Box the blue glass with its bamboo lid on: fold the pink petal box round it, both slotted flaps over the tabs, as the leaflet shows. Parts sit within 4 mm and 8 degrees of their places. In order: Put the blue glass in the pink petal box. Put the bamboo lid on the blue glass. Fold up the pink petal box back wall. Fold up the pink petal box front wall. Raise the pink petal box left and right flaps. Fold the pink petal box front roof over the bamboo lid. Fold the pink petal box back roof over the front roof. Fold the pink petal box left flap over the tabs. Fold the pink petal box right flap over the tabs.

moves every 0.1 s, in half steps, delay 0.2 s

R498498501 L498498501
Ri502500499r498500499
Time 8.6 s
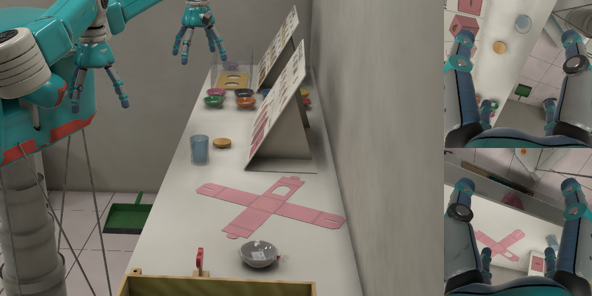C524 R430604546499600500547500588126t500427623i572500623m500572623r428500623e413566477 L483597617500600500453500412126t500573623i573500623m500427623r427500623e463556685

Ri509500496r491500496
Ri512500494r488500494
Ri520500487r480500487
hold
Ri511500492r489500492
Ri506500496r494500496
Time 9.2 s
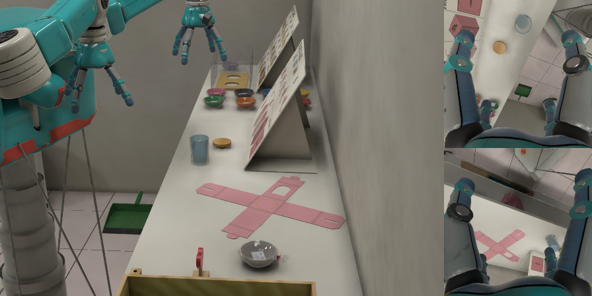C524 R430604546499600500547500588126t500427623i588500615m500572623r412500615e413566477 L483597617500600500453500412126t500573623i573500623m500427623r427500623e463556685

hold
hold
Ri501500499r499500499 B502500506
B507500519
B513501538
R501498502 L500498503 B517502553
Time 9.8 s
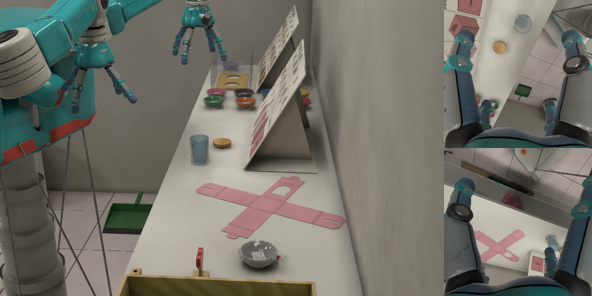C524 R431604546499600500547500588126t500427623i595500610m500572623r405500610e416566477 L483597618500600500454500411126t500573623i573500623m500427623r427500623e462556686

B520503559
B520505555
B518506540
B513508521
B506510503
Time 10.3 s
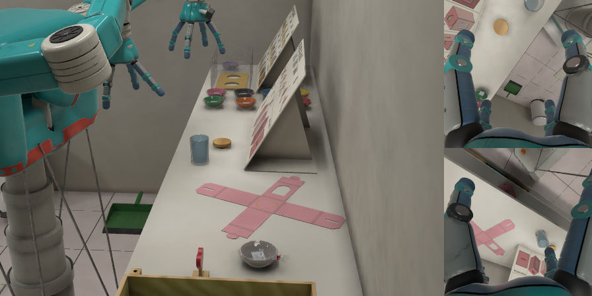C524 R444604554499600500528500596126t500427623i595500610m500572623r405500610e441566483 L481597635500600500472500404126t500573623i573500623m500427623r427500623e447556697

L496496498
R493496501
hold
hold
L500498500
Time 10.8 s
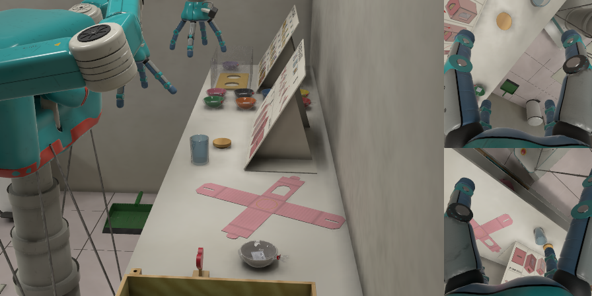C524 R448604556499600500524500597126t500427623i595500610m500572623r405500610e448566485 L481597638500600500476500403126t500573623i573500623m500427623r427500623e446556699

hold
hold
hold
R522514480500486500500t500503500i501500499m500497500r499500499e493494478 L499526483500478500500t500497500i496500500m500503500r504500500 B500500500
R546530458500472500500t500512500m500489500e488504456 L499556463500454500500t500488500i488500500m500512500r512500500
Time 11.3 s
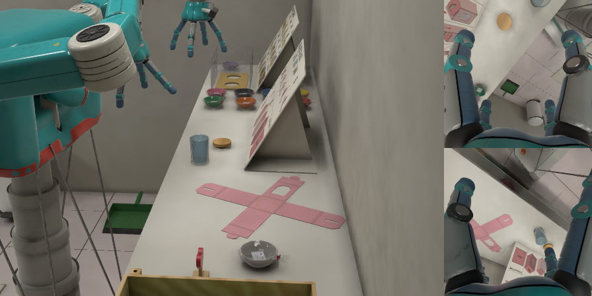C524 R448604555499600500524500597126t500427623i595500610m500572623r405500610e448566485 L482597638500600500476500403126t500573623i573500623m500427623r427500623e446556699

R569544438500462500500t500512500m500488500e488530446 L502582445500434500500t500488500i488500500m500512500r512500500
R576550432500456500500t500510499m500490499e488544446 L500594439500422500500t500490500i489500500m500511500r511500500
R580554430499454498500t500507499m500490499 L498600436499418498500t500494500i489500500m500511500r511500500
R581554428500454497500t500505500m500489500 L501602433500416497500t500495500i489500500m500511500r511500500
R580554427500452497500t500505500m500488500 L500600432500418500500t500495500i491500500m500509500r509500500
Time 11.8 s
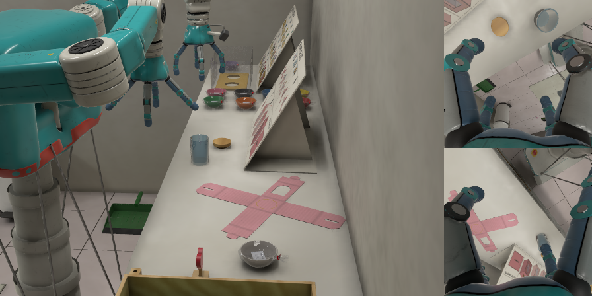C524 R462614544499600500499500600106t500440623i595500610m500560623r405500610e446571474 L483614627499600500521500402106t500560623i560500623m500440623r440500623e455560693

R580554427499452498500t500506500m500488499 L500590432499422498500t500494500i496500500m500504500r504500500
R580554430499452498500t500507500m500488495 L500568442499436498500t500493500i498500500m500503500r502500500
R580556430499452498500t500508500m500488492 L500544454499452498500t500495500i487500499m500513499r513500499
R573566435499452498500t500508500m500487490 L497522474500474500500t500501500i499500500m500501500r501500500
R564580445500450497500t500508498m500488493 Lt500497499i494500499m500505499r506500499
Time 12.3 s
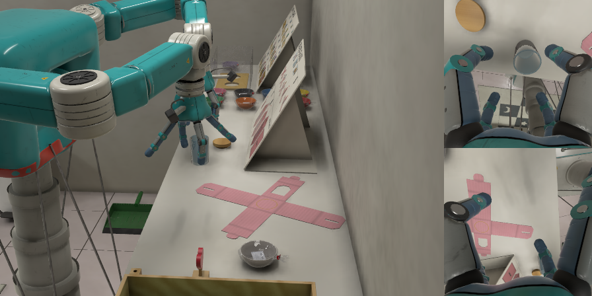C524 R484629524499600500456500590079t500450623i595500610m500542622r405500610e442581465 L483639609500600500579500439086t500551624i549500624m500451624r451500624e471572679

R549592459502450499500t500509495m500490496 Lt500498500i505500500m500495500r495500500
R535600470500454500500t500510491m500497498 L498496501499500498500
R524586481499462498500t500511490m500496499
R516564488500472497500t500510493
R508532494500484497500t500508497
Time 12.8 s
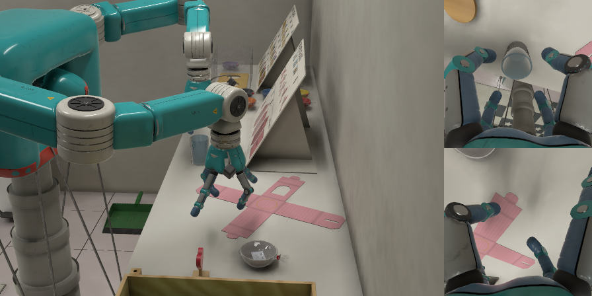C524 R501655510499600500420499560047t500466616i595500610m500526611r405500610e442595468 L483642606500600500586500449080t500547623i546500623m500454623r454500623e473575676

Rt500503501m500497499
Rt500502500i499500500m500488494r501500500
Rt500498499i502500498m500501500r498500498
Rt500502499i503500497m500503502r497500497
Ri502500498m500506503r498500498
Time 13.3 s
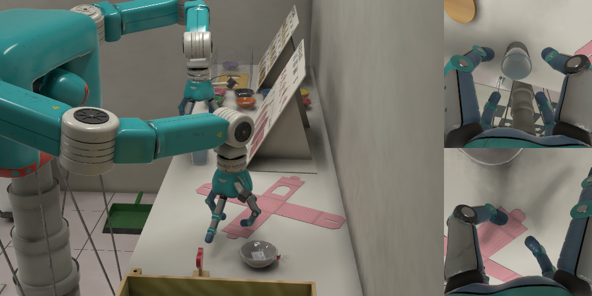C524 R502662509500600500414500551030t500475612i593500611m500518608r407500611e442597469 L483642606500600500586500448081t500547624i547500623m500453623r453500623e473575676

Ri502500498r498500498 L498496501
R497494502 L496494501
Ri502500498r498500498
hold
Ri502500498r498500498
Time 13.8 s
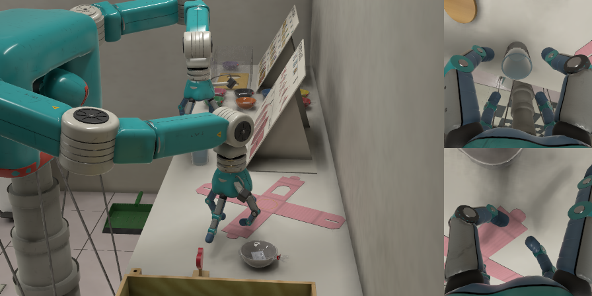C524 R502661509500600500414500551034t500476611i592500612m500523611r408500612e442597469 L483642606500600500586500448081t500547624i547500623m500453623r453500623e473575676

Ri505500496r498500498
R497506500r498500498 L498506501t500495500i495500500m500505500r505500500
R497524500 L494524502
R498534501 L494536502t500495500i495500500m500505500r505500500
R500532500498502501500r496500497 L494540502t500499500i499500500m500501500r501500500e503516495
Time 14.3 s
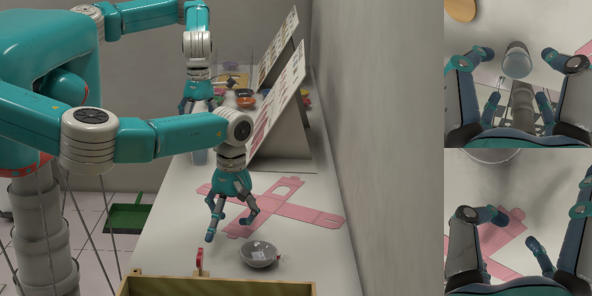C524 R502662509500600500414500551034t500476611i594500611m500524611r410500614e442597469 L483642606500600500586500448079t500546624i547500623m500453623r453500623e473575676

R500524500 L497536500t500491498i488500498m500512498r512500498
R498518501500500500500 L498532501t500498500i497500500m500503500r503500500
R497510500r497500497 L498524501t500492498i489500498m500511498r511500498
Rr497500497 L498512501t500502501i503500501m500497501r497500501
R498498501r497500497
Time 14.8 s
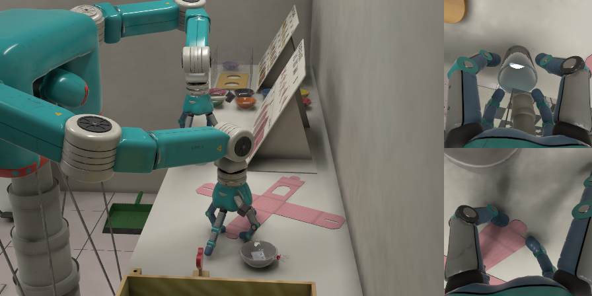C524 R502670509500600500415500552034t500476611i596500609m500524611r407500612e442602471 L482653606500600500586500448061t500538623i537500622m500463622r463500622e474580675

Lt500504501
Rr496500496
hold
Rr496500496 Lt500495500i495500500m500505500r505500500
R497500500r495500495
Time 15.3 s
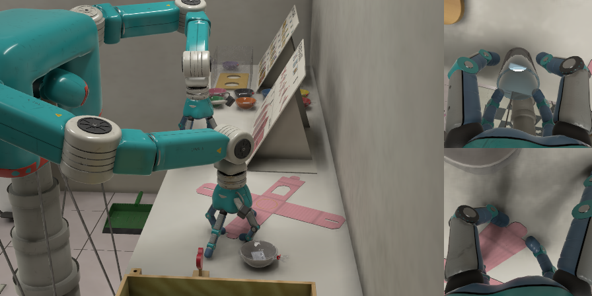C524 R502670509500600500414500552034t500476611i596500609m500524611r406500611e442602471 L482654607500600500586500448065t500539623i539500623m500461623r461500623e474581675

Lt500494500i495500500m500505500r505500500
Lt500494500i494500500m500506500r506500500
R500500500r497500497 Lt500497500i497500500m500503500r503500500
Rr498500498 Lt500491498i488500497m500512497r512500497
Lt500483494i476500491m500524491r524500491
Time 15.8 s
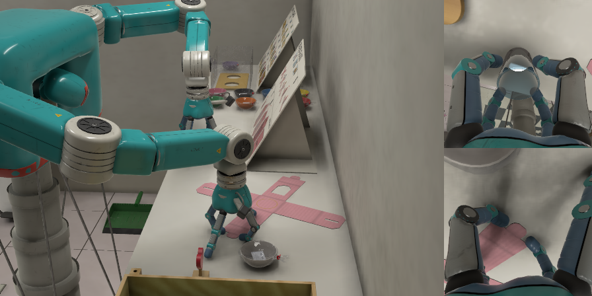C524 R502671509500600500414500552033t500476611i596500609m500523611r405500610e442602471 L482654607500600500586500448053t500533624i534500623m500466623r466500623e474581675

Lt500483493i476500490m500524490r524500490
Lt500491497i488500496m500512496r512500496
Rt500499501 Lt500496499i494500499m500506499r506500499
Lt500497499i496500499m500505499r504500499
Rm500501501 Lt500497499m500504499
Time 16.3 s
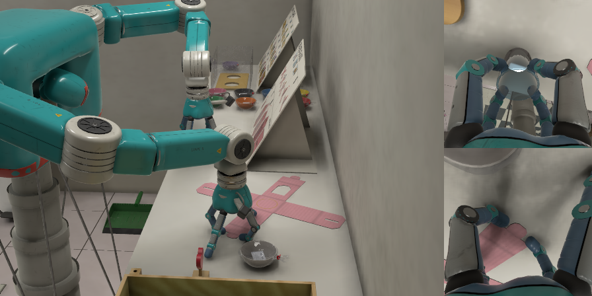C524 R502671509500600500414500552033t500477611i596500609m500524611r405500610e442602471 L482654607500600500586500448044t500529623i529500623m500471623r471500623e474581675

Rr497500497 Lt500497499i496500499m500504499r504500499
Rt500503501m500497501r498500498
Rt500504500m500496500 Lm500505499r505500499
Rt500504500m500495500 Lt500496499i495500499
Rt500504500m500495500
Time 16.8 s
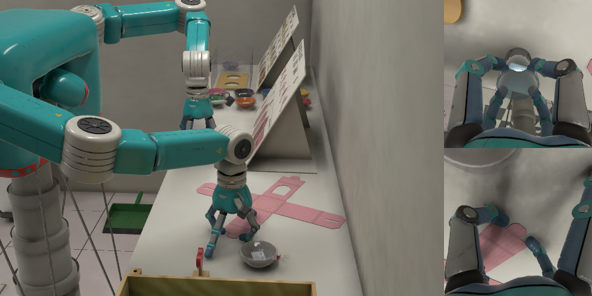C524 R502671509500600500414500552033t500477611i596500609m500523611r405500610e442602471 L482654607500600500586500448047t500530623i530500623m500470623r470500623e474581675

Rm500496500
Rt500503500m500496500
R497500500t500503500m500496500
Rt500499500m500499500
Rt500502498i499500501m500496497r501500500
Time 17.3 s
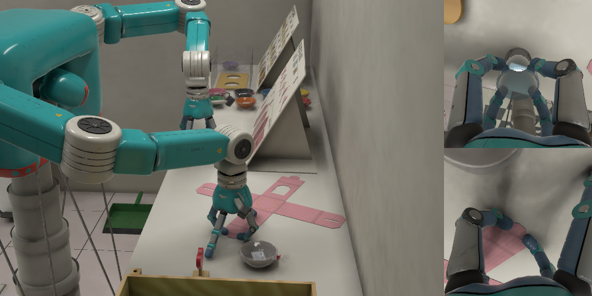C524 R502671509500600500414500552021t500483611i596500609m500517611r405500610e442602471 L482654607500600500586500448046t500530623i530500623m500470623r470500623e474581675

Ri496500503r503500502 Lt500497499i496500499
Ri495500504m500496498r503500503 Lr504500499
Rt500503499i496500504r504500503
Ri495500504 Li495500499r505500499
Lt500496499
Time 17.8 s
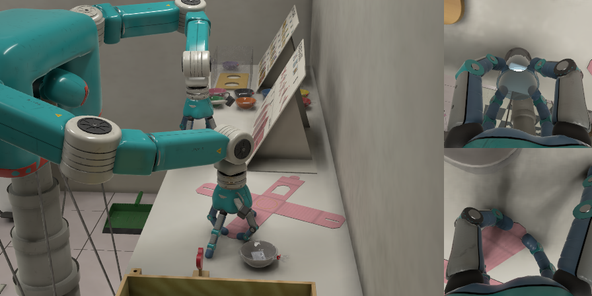C524 R502671509500600500414500552021t500482611i593500611m500517611r407500611e442602471 L482654607500600500586500448047t500530623i530500623m500470623r470500623e474581675

Ri496500503m500495498r505500504 Lm500506498
Rt500504498i498500502m500493497 L497494500
Rt500508495m500487492 L497476500m500505498
R497500502t500513491i497500502m500481486 L499454498
R491498505500504500500t500514490i495500504m500480484 L499446496
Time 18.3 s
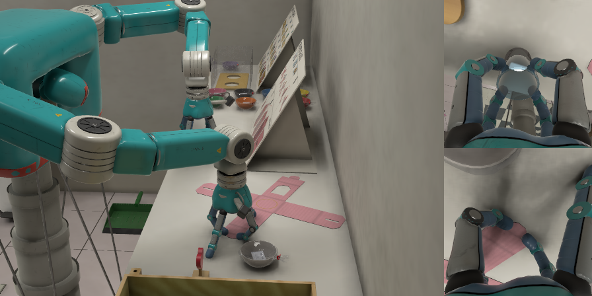C524 R502670509500600500414500552020t500483611i591500613m500517611r407500611e442602471 L482654607500600500586500448046t500530623i530500623m500470623r470500623e474581675

R480496510500508500500i494500504m500479484r505500504 L499448488500502500500
R462496517500514500500r505500504 L497462477500512500500i494500498m500506499r506500498
R449498522500518500500i494500504r505500504 L496476465500524500500
R443500527500520500500i494500504r506500504 L496486462501530502500
R442500530500522500500 L496492460500528500500
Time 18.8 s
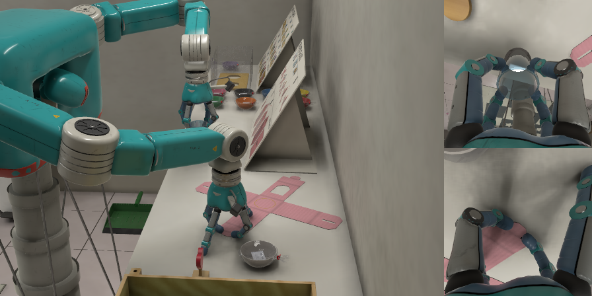C524 R498670511500600500417500556020t500483611i589500615m500517611r409500613e441602469 L482643604500600500584500445046t500530623i530500623m500470623r470500623e475575674

R444500532501524502500 L496494460500526500500
R444500532501524502500i494500504r506500504 L495496458500526500500
R442502533503522500500 L496496460500526500500
R443502535502522499500 L496496460500526500500
R444502536500524500500i496500502r506500504e496510498 L495494458499526498500
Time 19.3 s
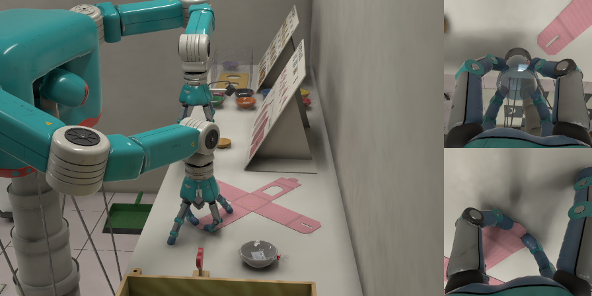C524 R484670518500600499430500571020t500483612i586500617m500516611r411500615e438604464 L481641593499600500567500426046t500530623i530500623m500470623r470500623e479576663

R444502536501524502500e498512504 L495496458499526498500e511496459
R446504538503524500500e497516505 L496496460500526500500
R446504538502524499500i494500503 L496496460500526500500
R445502541500524500500 L496496460500526500500
R448500541500524503500i494500503 L496498460500526500500
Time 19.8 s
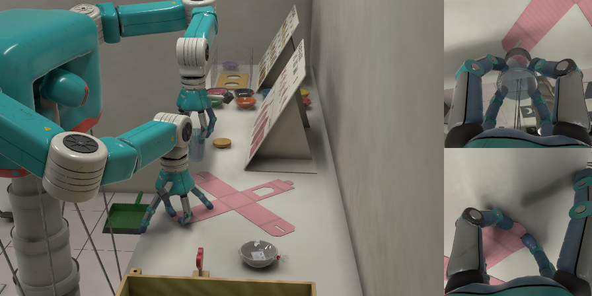C524 R470670527500600500446500584020t500483612i585500617m500516611r412500616e436607464 L481641582500600500547500412046t500530623i530500623m500470623r470500623e483576652

R450500540501524502500i495500503 L496500460500524500500
R451502541501524502500 L496500462499522498500
R451500544500524503500 L496502465499520498500
R451500544500524503500 L495504468500516500500
R453500544500524503500 L496506470500514500500
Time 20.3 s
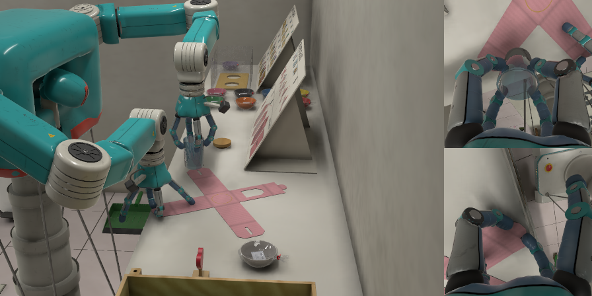C524 R457670538501600501466500594020t500483612i577500622m500516612r412500615e436612468 L481641571500600500525500403046t500530623i530500623m500470623r470500623e484577641

R453500544500524503500 L496506470500516500500
R454500549500524503500 L496506470500516500500
R457502546500524503500 L495506468500514500500
R464504538500520503500 L496508470499514498500
R472506529500516503500 L498508471499514498500
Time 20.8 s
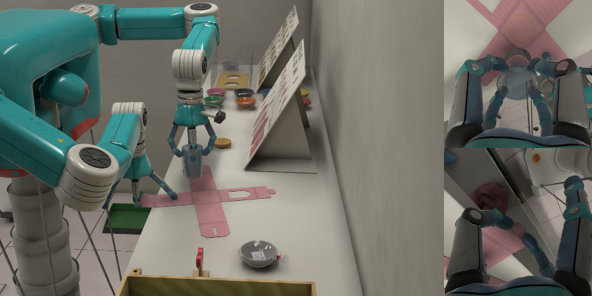C524 R444670551501600500490500599020t500483612i576500622m500516612r412500615e438619480 L480644561499600500509500400046t500530623i530500623m500470623r470500623e484580631

R482504516500510503500 L498504481500510500500
hold
hold
hold
L506512501
